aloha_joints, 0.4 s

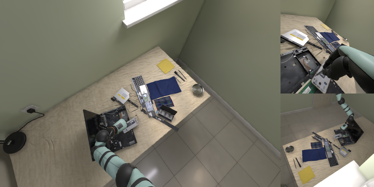R joints -30 23 39 76 -52 49, 422 16 876, 6 -4 -100, 7 -100 4, 0, tips 15 39 124, 21 53 126, 5 51 124, -12 43 55, -28 40 51. Torso joints 596. Base. Camera 246 -34 1777, 31 -22 -93, -59 -81 0
[-0.526, 0.409, 0.685, 1.335, -0.915, 0.862, 0.00, 0.015, 0.039, 0.124, 0.021, 0.053, 0.126, 0.005, 0.051, 0.124, -0.012, 0.043, 0.055, -0.028, 0.040, 0.051, 0.596, 0.000, 0.000, 0.000]

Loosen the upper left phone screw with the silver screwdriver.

[-0.552, 0.266, 0.913, 1.267, -0.807, 0.615, 0.00, 0.017, 0.055, 0.118, 0.020, 0.041, 0.121, 0.005, 0.045, 0.121, -0.012, 0.042, 0.056, -0.027, 0.040, 0.051, 0.596, 0.000, 0.000, 0.000]
